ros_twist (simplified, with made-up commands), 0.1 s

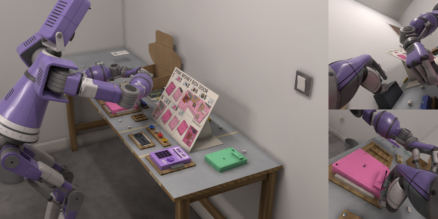R 538 60 35, 0 0 -100, 3 100 0, 1, tips 17 35 106, 18 58 108, 6 43 74, -10 40 66. L 635 144 117, 47 -67 -57, -33 47 -82, 11, tips 15 -34 125, 21 -60 125, 1 -61 127, -13 -60 122. Base. Camera -345 -2072 1122, 40 81 -44, 90 -45 0

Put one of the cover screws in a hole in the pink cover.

right_twist: {linear: {x: 0.000, y: 0.000, z: -0.009}, angular: {x: 0.00, y: 0.00, z: 0.00}}
right_gripper: {position: 0.001}
right_thumb: {thumb_x: 0.000, thumb_y: 0.000, thumb_z: 0.000}
right_index: {index_x: 0.000, index_y: 0.000, index_z: 0.000}
right_middle: {middle_x: 0.000, middle_y: 0.000, middle_z: 0.000}
right_ring: {ring_x: 0.000, ring_y: 0.000, ring_z: 0.000}
left_twist: {linear: {x: 0.000, y: 0.000, z: 0.000}, angular: {x: 0.00, y: 0.00, z: 0.00}}
left_gripper: {position: 0.012}
left_thumb: {thumb_x: 0.000, thumb_y: 0.000, thumb_z: 0.000}
left_index: {index_x: 0.000, index_y: 0.000, index_z: 0.000}
left_middle: {middle_x: 0.000, middle_y: 0.000, middle_z: 0.000}
left_ring: {ring_x: 0.000, ring_y: 0.000, ring_z: 0.000}
cmd_vel: {linear: {x: 0.000, y: 0.000}, angular: {z: 0.00}}
